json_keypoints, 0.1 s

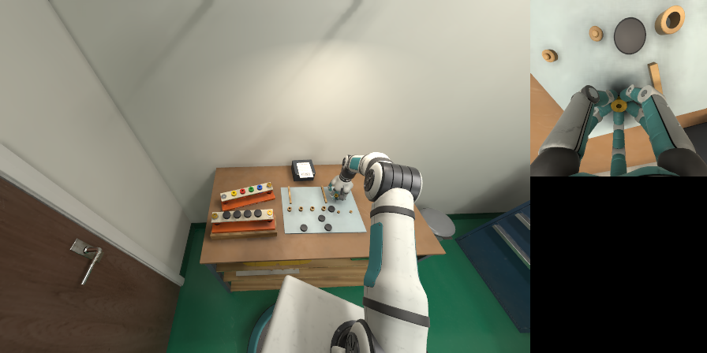R 718 87 875, 0 0 -100, 78 63 0, 21, tips 0 -17 146, 17 -6 146, 11 16 146, -11 16 146, -17 -6 146. Base. Camera 16 218 1738, 60 25 -76, 39 -92 0
{"arm": {"points": [717.9, 86.6, 995.2, 702.0, 74.4, 875.2, 733.6, 99.9, 875.3], "thumb": [0.0, -16.7, 146.5], "index": [16.8, -5.5, 146.0], "middle": [10.8, 15.6, 145.9], "ring": [-11.1, 15.7, 146.1], "little": [-17.1, -5.7, 145.6]}, "base": [0.0, 0.0, 0.000]}

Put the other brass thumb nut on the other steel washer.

{"arm": {"points": [718.3, 86.8, 999.1, 708.0, 79.0, 879.0, 728.2, 95.4, 879.1], "thumb": [0.0, -6.1, 140.8], "index": [2.9, -0.7, 138.7], "middle": [2.4, 3.2, 138.5], "ring": [-1.9, 3.2, 138.5], "little": [-4.5, -1.1, 138.2]}}
